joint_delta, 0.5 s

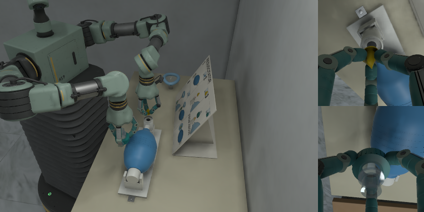R joints 114 33 -111 104 -101 94 -139, 484 -157 175, 0 0 -100, 100 -6 0, 44, tips 0 -29 146, 24 16 146, -26 17 146. L joints 103 19 -99 98 -110 101 65, 481 41 151, 0 0 -100, 95 31 0, 13, tips 0 14 146, 14 -7 146, -12 -7 146. Torso joints 314. Base. Camera 918 -710 881, -35 69 -63, 89 46 1

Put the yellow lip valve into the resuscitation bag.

R500500500500500500500485t501537479i455474463m541472469 L487498495498492490506488t500488494i487510492m513506493 B500500500
